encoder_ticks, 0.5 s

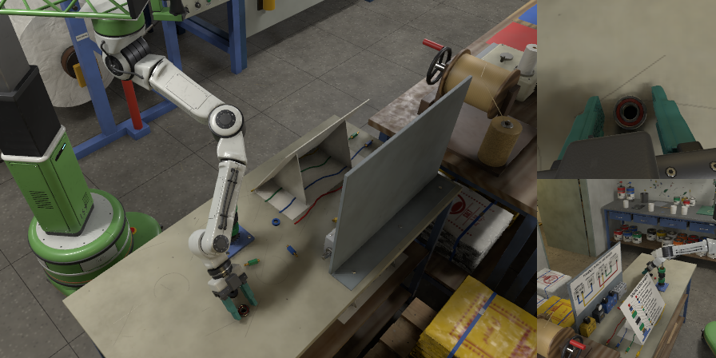R joints 23 77 117 71 -35 -47 -89, 725 -521 20, 52 -43 -74, -64 -77 0, 53. Torso joints 497. Base. Camera 853 -1180 1231, -6 70 -72, 100 9 0
2305,2923,3384,2851,1652,1514,1033,53,497,0,0,2048

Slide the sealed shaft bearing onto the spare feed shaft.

2305,2921,3384,2849,1652,1514,1034,0,497,0,0,2048
